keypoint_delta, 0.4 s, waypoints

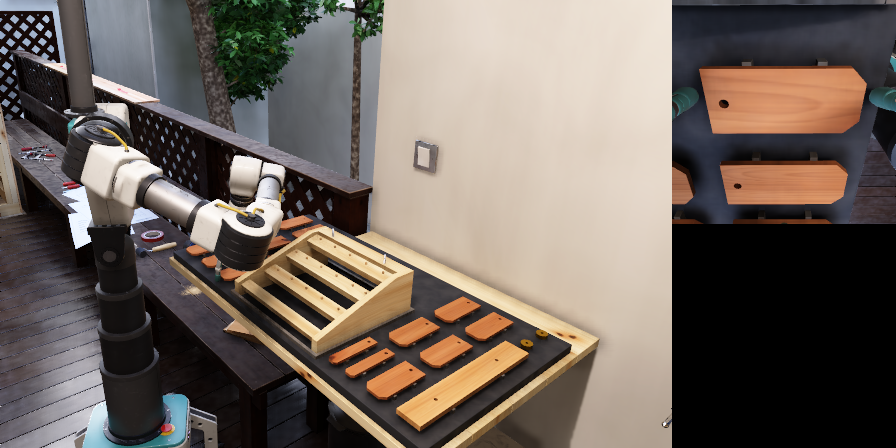R -264 711 1389, -17 97 20, -97 -13 -19, 160, tips 0 -87 199, 75 43 199, -75 43 199. Base. Camera 764, 1 39 92, 100 -3 0

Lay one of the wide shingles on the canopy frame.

R500500499486497498514501503t500510500i491494500m500500500 B500499500
